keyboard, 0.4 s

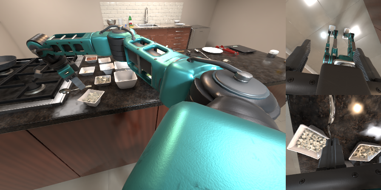R -300 308 447, 24 95 19, -61 0 79, 2. L -370 107 -60, 0 100 1, 52 0 86, 94. Camera 395, 0 63 78, 100 0 0

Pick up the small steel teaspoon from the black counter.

R> d18 r1 s19 e27 x2
